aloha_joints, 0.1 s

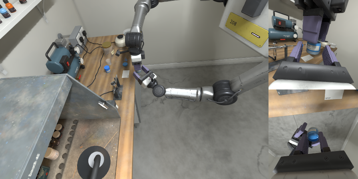R joints 88 37 -103 94 -93 76 -106, 553 -188 165, 0 0 -100, -28 -96 0, 33. L joints 24 -11 -32 60 131 -40 58, 549 -180 125, 38 -86 34, -92 -40 0, 62. Torso joints 639. Base. Camera 707 407 731, -11 -61 -79, -94 33 -12
[0.422, -0.197, -0.560, 1.056, 2.284, -0.697, 1.013, 0.66, 1.531, 0.650, -1.791, 1.640, -1.624, 1.332, -1.855, 0.35, 0.639, 0.000, 0.000, 0.000]

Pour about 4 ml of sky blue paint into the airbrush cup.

[0.422, -0.198, -0.559, 1.055, 2.283, -0.697, 1.013, 0.66, 1.526, 0.635, -1.790, 1.654, -1.630, 1.330, -1.826, 0.00, 0.639, 0.000, 0.000, 0.000]
